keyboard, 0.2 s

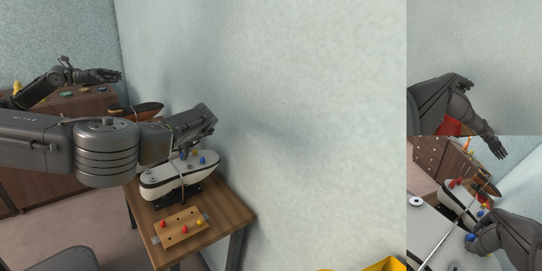R -55 457 607, 0 100 -1, -52 1 86, 8, tips 13 25 104, 13 55 105, 6 36 62, -8 34 55, -18 33 50. L -368 291 901, 93 9 -36, -36 -2 -93, 81, tips 13 10 103, 18 -89 104, 3 -89 105, -11 -90 102, -24 -88 86. Base. Camera 592, 2 53 85, 100 -3 0

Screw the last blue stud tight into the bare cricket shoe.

R> q2 x2
